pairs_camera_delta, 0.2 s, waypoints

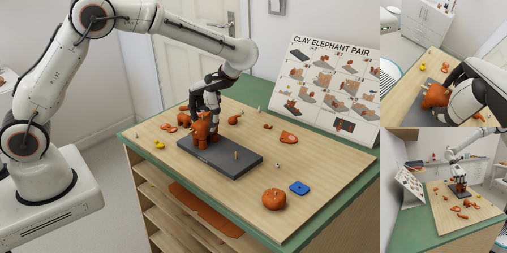R 45 -8 1206, 0 91 42, -63 -33 70, 32, tips 22 30 177, 21 103 178, 9 64 89, -15 61 79, -31 60 72. Base. Camera 730, -11 -85 -52

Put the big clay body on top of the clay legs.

position x=+1 y=+4 z=+2 rotation rx=+0.0 ry=+0.0 rz=-0.1 grip=-15 thumb thumb_x=+0 thumb_y=+5 thumb_z=-1 index index_x=+0 index_y=-5 index_z=-1 middle middle_x=+0 middle_y=-1 middle_z=+0 ring ring_x=+0 ring_y=+0 ring_z=+0 little little_x=+1 little_y=+0 little_z=+0 | base forward=+0 left=+0 turn_left=+0.0
